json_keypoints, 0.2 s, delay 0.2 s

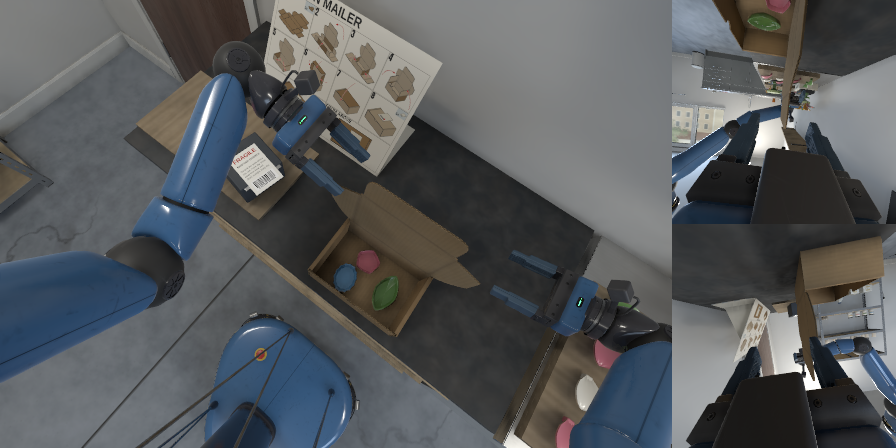R 598 -190 175, -3 93 -35, -100 -4 -2, 70. L 530 146 274, 6 -92 -39, 100 4 5, 66. Base. Camera 310 27 726, 28 16 -95, 62 -78 5
{"right": {"points": [602.3, -302.3, 217.6, 643.6, -188.1, 176.3, 553.3, -192.0, 174.2]}, "left": {"points": [523.1, 255.6, 321.0, 573.0, 147.2, 275.8, 486.7, 143.8, 271.5]}, "base": [0.0, 0.0, 0.000]}

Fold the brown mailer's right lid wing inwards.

{"right": {"points": [602.2, -266.5, 210.8, 642.4, -152.1, 169.1, 552.2, -155.8, 169.6]}, "left": {"points": [533.8, 194.0, 299.1, 580.4, 83.1, 256.8, 494.0, 80.1, 257.5]}, "base": [-0.1, -0.2, 0.000]}
